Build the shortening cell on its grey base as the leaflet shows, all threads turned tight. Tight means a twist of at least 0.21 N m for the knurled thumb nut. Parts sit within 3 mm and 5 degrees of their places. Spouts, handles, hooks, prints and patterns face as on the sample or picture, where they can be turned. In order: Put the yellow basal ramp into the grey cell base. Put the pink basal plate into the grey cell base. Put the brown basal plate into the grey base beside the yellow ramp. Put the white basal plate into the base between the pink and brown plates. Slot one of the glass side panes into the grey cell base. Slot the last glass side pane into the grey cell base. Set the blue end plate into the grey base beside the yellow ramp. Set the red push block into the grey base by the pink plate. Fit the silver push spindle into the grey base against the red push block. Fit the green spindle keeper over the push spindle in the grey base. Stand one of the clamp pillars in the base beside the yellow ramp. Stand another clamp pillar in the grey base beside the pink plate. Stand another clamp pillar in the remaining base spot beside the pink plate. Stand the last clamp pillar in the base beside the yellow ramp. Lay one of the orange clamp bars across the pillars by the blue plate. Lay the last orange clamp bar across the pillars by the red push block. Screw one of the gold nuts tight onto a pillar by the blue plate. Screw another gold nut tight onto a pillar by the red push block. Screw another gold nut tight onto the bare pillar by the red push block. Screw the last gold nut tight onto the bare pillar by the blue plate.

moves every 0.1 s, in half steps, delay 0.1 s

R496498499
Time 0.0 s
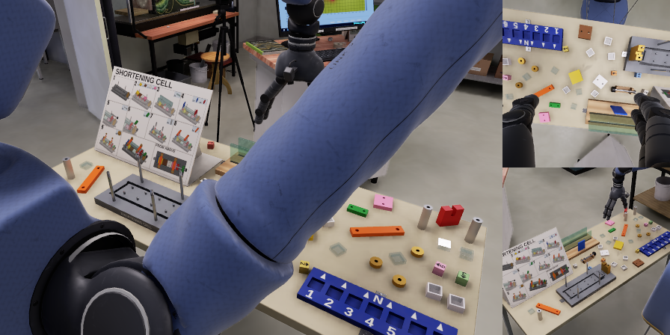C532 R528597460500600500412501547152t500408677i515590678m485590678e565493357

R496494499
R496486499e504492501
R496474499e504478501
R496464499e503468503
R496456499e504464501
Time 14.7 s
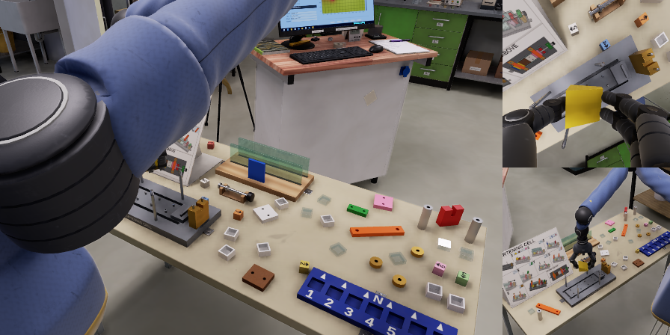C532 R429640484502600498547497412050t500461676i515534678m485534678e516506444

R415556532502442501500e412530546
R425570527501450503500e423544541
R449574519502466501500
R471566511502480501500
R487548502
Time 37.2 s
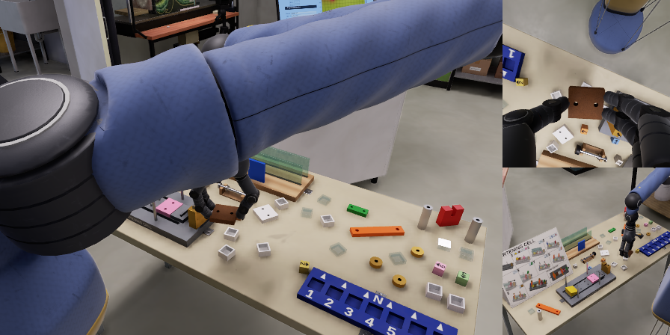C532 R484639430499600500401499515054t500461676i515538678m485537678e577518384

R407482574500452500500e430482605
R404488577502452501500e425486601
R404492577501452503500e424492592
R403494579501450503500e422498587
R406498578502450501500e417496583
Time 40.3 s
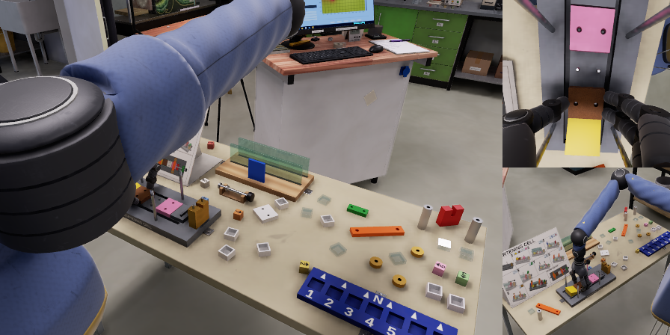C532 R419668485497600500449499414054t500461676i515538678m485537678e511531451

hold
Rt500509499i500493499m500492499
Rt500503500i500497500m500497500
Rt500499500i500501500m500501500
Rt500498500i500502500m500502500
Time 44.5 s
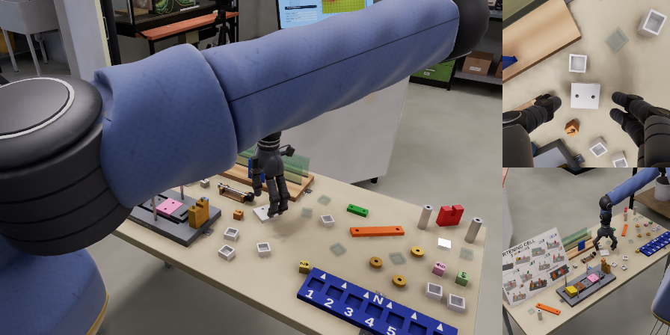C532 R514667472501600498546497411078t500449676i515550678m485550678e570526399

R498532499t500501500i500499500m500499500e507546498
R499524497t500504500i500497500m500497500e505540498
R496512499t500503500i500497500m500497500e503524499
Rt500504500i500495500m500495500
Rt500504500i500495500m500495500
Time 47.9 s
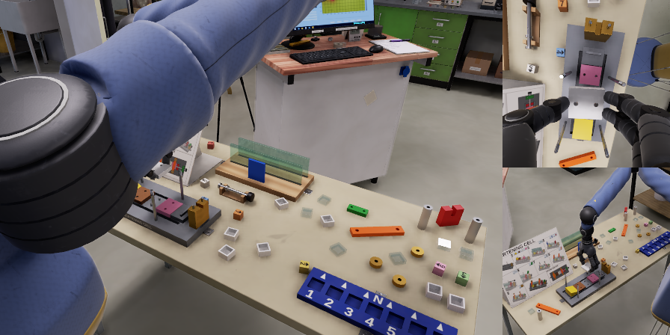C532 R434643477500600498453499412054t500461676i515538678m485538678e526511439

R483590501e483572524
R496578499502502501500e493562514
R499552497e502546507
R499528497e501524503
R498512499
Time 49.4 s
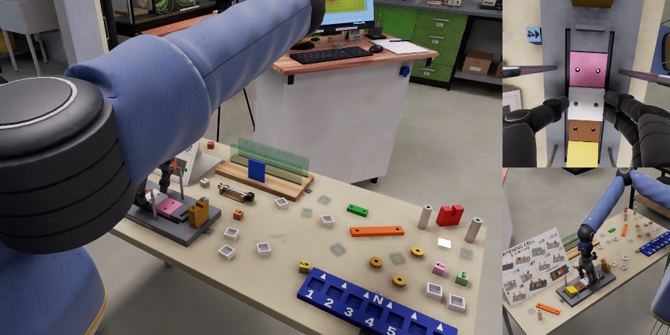C532 R431667478501600500448501415054t500461676i515538678m485538677e520529447

hold
hold
hold
R496498499
R497484497
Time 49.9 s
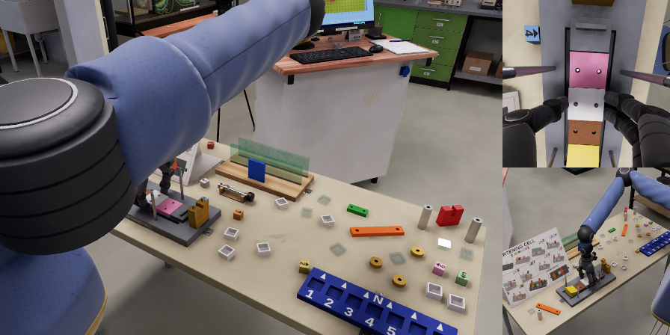C532 R431669478501600500448501415054t500461676i515538677m485538678e520530447

R497480497
R496482499
hold
R498496499
hold
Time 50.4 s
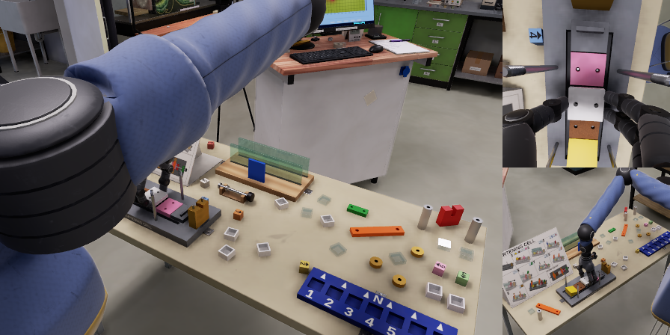C532 R431665478501600500448501415054t500461676i515538677m485538678e520528446

hold
R496498499496500492500
R496502501493500485500
R494504500494500487500
R496506499
R501508498
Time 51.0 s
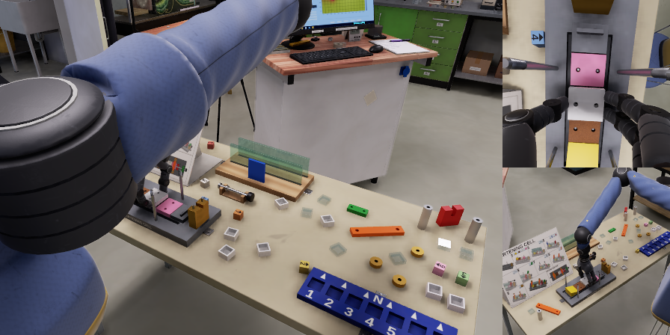C532 R430666478508600496448501415054t500461676i515538677m485538678e513528450

R501508498
R499510497
R496512499
hold
hold
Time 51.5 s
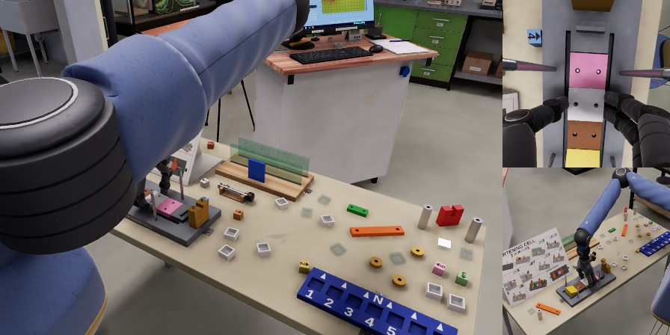C532 R431669478508600496448501415054t500461676i515538678m485538677e513530450

hold
Rt500507499i500495500m500496500
Rt500501500i500499500m500500501
Rt500498500i500501500m500502500
Rt500497500i500503500m500503500
Rt500496500i500504500m500505500
Rt500493500i500507500m500509500
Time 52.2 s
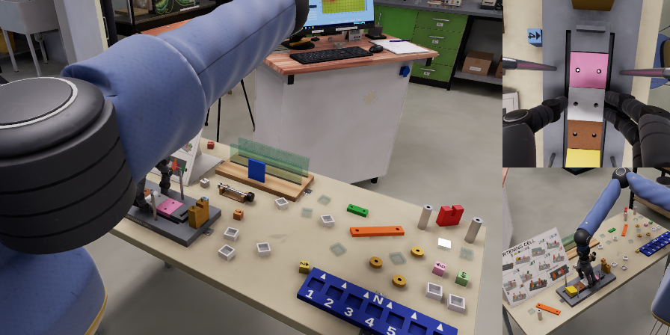C532 R431669478508600497448501415057t500459676i515539678m485538677e513530451

Rt500492500m500511501
Rt500493500i500507500m500512501
Rt500498500i500508500m500513501
Rm500514501
R496496494t500501500m500515501
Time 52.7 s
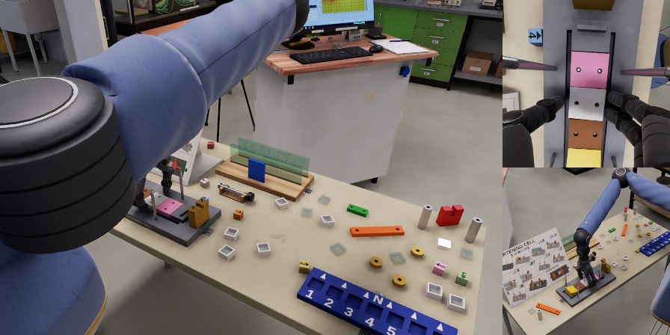C532 R431669478508600496448501415070t500450676i515547678m485540677e513530450

R496490494t500501500i500499500m500516501
R498482495m500516501
R499474497m500502500e499478497
R498476499i500498500m500493500e496482499
Rm500491500
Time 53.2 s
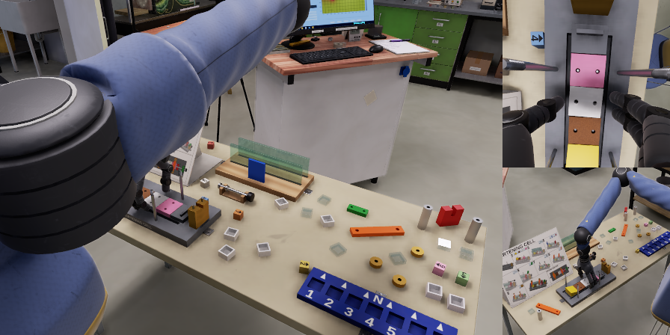C532 R431666478508600496448501415078t500451676i515548678m485556678e513527450

hold
hold
hold
hold
R497486497t500504500i500496500m500496500
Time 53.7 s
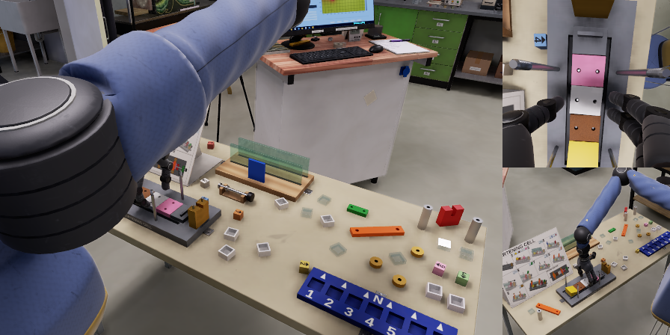C532 R431664478509600496448501415073t500451676i515547678m485547678e513526450

R498470499t500512500i500488500m500488500
R503448503t500512500m500488500
R510426508t500512500i500488500m500488500
R526410517t500501500i500499500m500499500
R547406529499500502500t500505499i500496499m500496499e538438464
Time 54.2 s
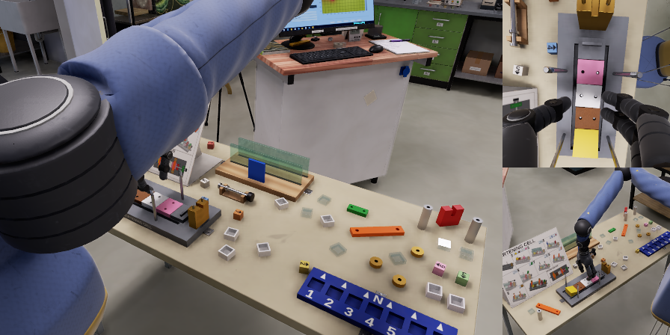C532 R433652479508600497448501414047t500465677i515534678m485535678e515519447

R568418542497500503500t500505500i500496500m500495500
R586436553497500503500t500505500m500495500
R596456560499500504500m500496501
R600468566499500504500t500503500m500498500e546486465
R597478563499500504500t500508498i500495499m500494498
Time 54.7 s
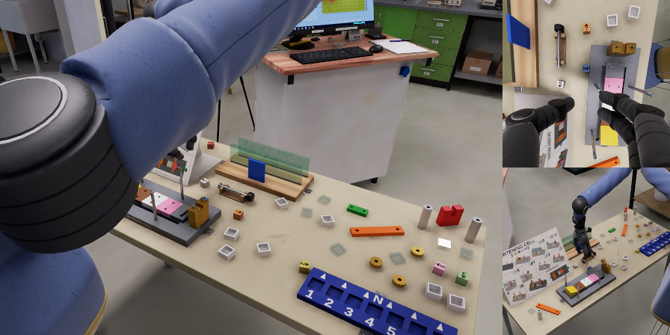C532 R455634493505600495448498415038t500469676i515530678m485530678e529507436

R591484561t500502500i500499500m500497499
R587492555499500502500t500498500m500501500
R582496551t500496501m500502501
R584498552501500503500e510510495
R586500557501500503500e504508499
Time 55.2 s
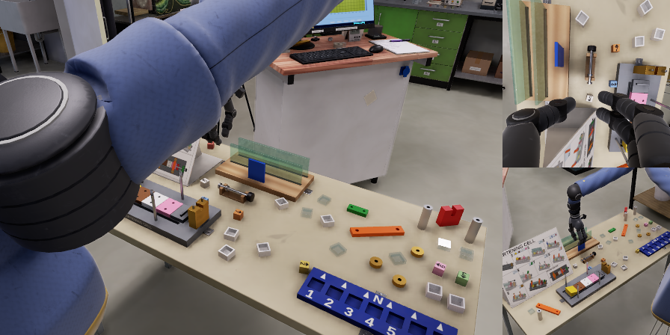C532 R480632510501600493448494415035t500471676i515529678m485528678e536506431

R595500562501500503500e497514508
R601504564499500502500e492518512
R603508565499500502500
R597512563501500503500
R578518550
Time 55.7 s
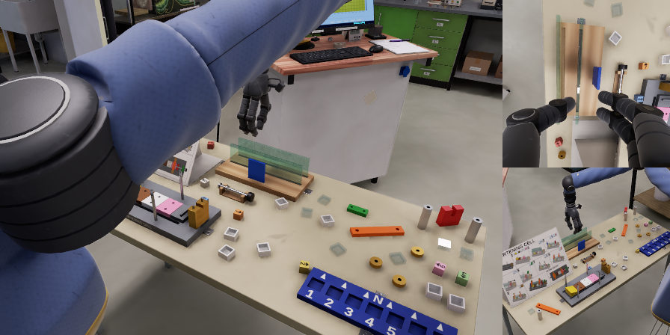C532 R508634527497600491449491415036t500470676i515529678m485529678e536509432

R559526537502500501500
R535532522
R515534511
R503530503
R498522499501500498500
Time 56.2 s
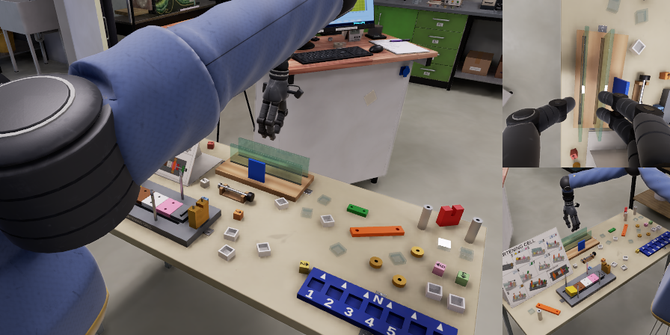C532 R521642535495600491449490415036t500470676i515529678m485529678e532518437

R497510497
hold
hold
hold
hold
R497516497t500504500i500496500m500495500
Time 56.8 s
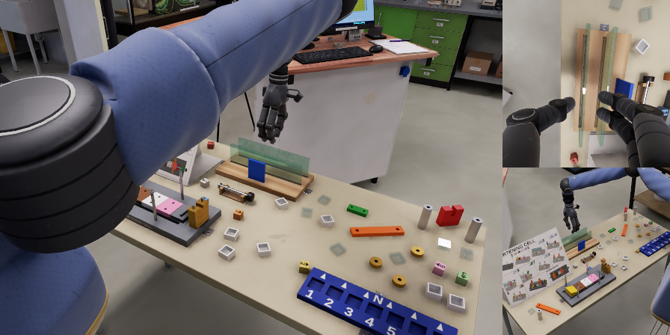C532 R521645535496600492449491415036t500470676i515529678m485529678e532520438

R495534496
R495542496t500504500m500495500
R496538499t500504500i500496500m500495500
R499532497t500504500i500496500m500495500
R499522497t500504500i500496500m500495500
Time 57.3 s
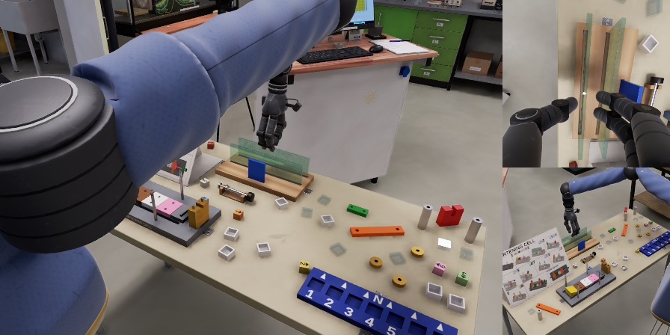C532 R520654535496600491449490415026t500475676i515525678m485523678e532526439

R497510497t500504500i500496500m500495500
Rt500504500i500496500m500495500
Rt500504500i500496500m500495500
Rt500504500i500496500m500495500
Rt500504500i500496500m500495500
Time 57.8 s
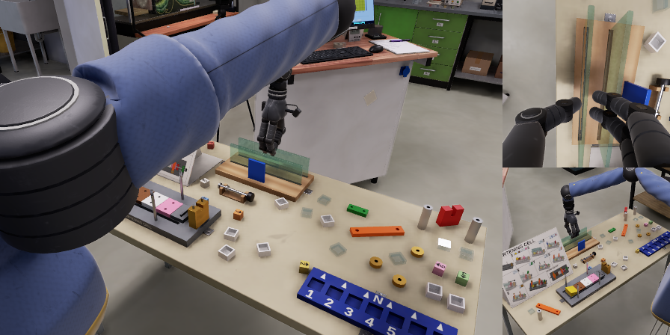C532 R520657535496600492449491415013t500481676i515519678m485516678e532528439

Rt500504500i500496500m500495500
Rt500499500i500496500m500495500
Rt500499500i500496500m500500499
Ri500496500m500500499
Ri500496501
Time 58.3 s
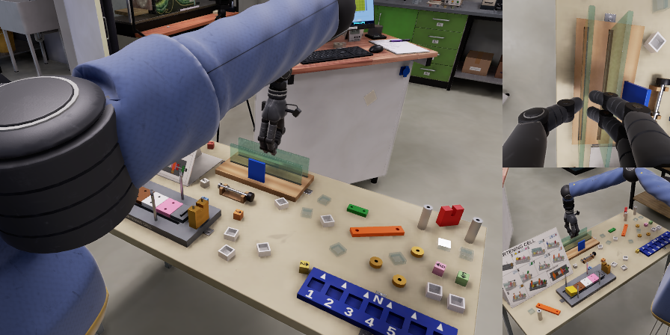C532 R520657535496600492449491415007t500482677i515513678m485511679e532528439

Ri500496500
Rt500504499i500498499m500497499
Rt500512495i500493496m500492497
Rt500518492i500488494m500487495
Rt500518491i500486493m500486494
Rt500518492
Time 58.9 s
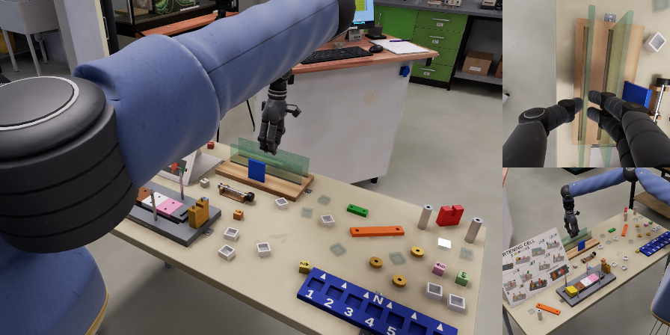C532 R520657535496600492449491415003t500485676i515510678m485510677e532528439

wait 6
R497484497
R497468497
R497440497e491468501
R496412494
R492388487
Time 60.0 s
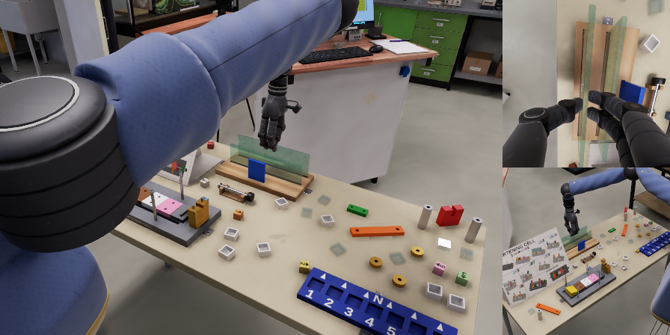C532 R520652535496600492449491415003t500485676i515510677m485510677e533523438

R486380478
R479380461
R470390445
R457406428e528442455
R443426413e531452452
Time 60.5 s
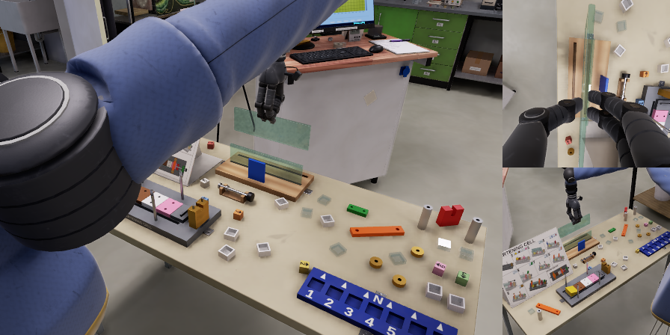C532 R516622527496600493449492415003t500485676i515510677m485510677e539504428

R428448408e533466452
R417466408e517458462
R407484413e504462476
R397492418e502482488
R389496430e495496502
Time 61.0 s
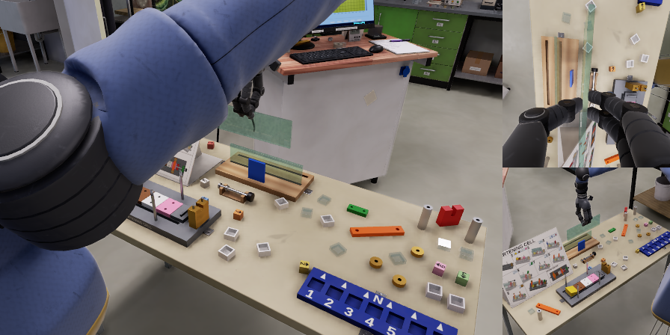C532 R497610503497600493449492415003t500485676i515510677m485510677e546491414

R381496440e483500518
R376496454e470502532
R373498465e458504543
R370500479e446506551
R372502492e438510557
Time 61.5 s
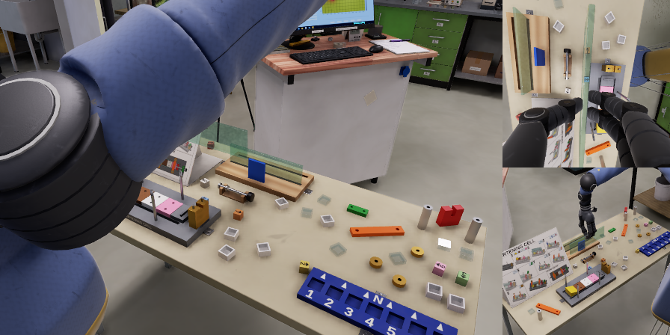C532 R466610488497600492449492415003t500485676i515510677m485510677e540489419

R380516499e435518560
R391536505e437530561
R420564506e449548557
R445588507e464564551
R472604503e482574540
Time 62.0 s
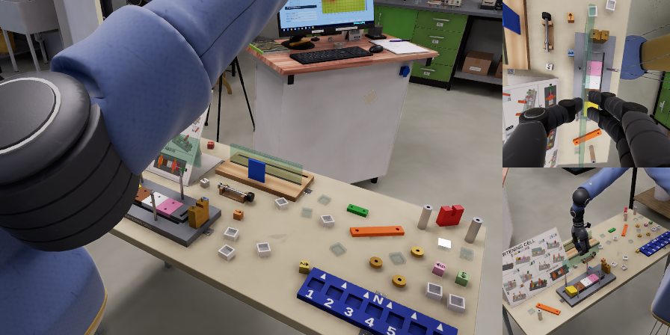C532 R436619488497600492449491415003t500485676i515510677m485510677e523494435

R489610501
R496598499e504588525
R498578499
R499550497
R499524497
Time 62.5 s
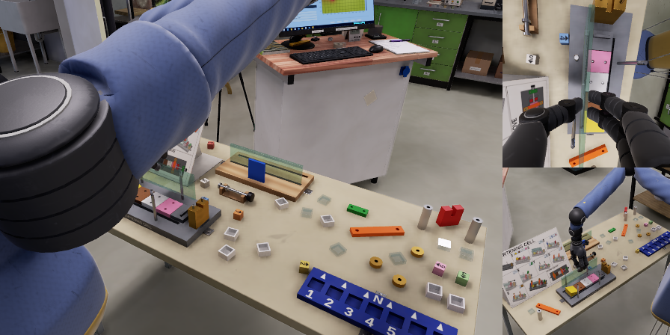C532 R432647489496600491449490415003t500485676i515510677m485510677e520515444

R499506497
hold
R498496499
hold
hold
